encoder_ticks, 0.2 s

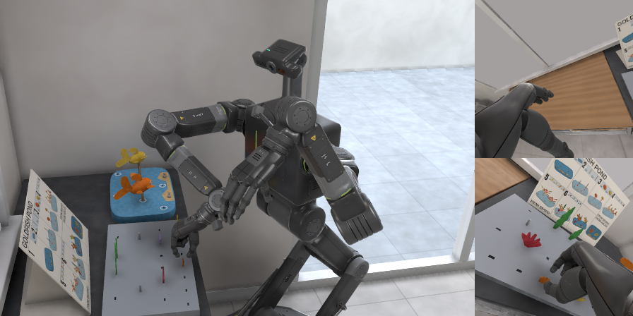R joints 98 4 -120 114 58 -94 147, 386 -18 69, 7 -4 -100, 86 -50 8, 9, tips 15 30 124, 15 64 126, 7 43 74, -10 40 66, -22 39 59. L joints 99 55 -38 90 71 -116 23, 455 381 482, 0 0 -100, -100 0 0, 96, tips 15 12 123, 21 -106 124, 4 -106 125, -13 -107 122, -28 -104 102. Torso joints 302. Base. Camera 1043 1140 1089, -53 -72 -46, -81 58 3
3165,2088,683,3344,2712,974,3716,9,15,30,124,15,64,126,7,43,74,-10,40,66,-22,39,59,3176,2671,1615,3068,2860,733,2309,96,15,12,123,21,-106,124,4,-106,125,-13,-107,122,-28,-104,102,302,0,0,2048

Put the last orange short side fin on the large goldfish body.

3127,2094,684,3329,2679,965,3707,2,15,35,124,16,58,126,7,43,75,-10,40,66,-21,39,59,3174,2671,1615,3069,2860,734,2310,96,15,12,123,21,-106,124,4,-106,125,-13,-107,122,-28,-104,102,302,0,0,2048
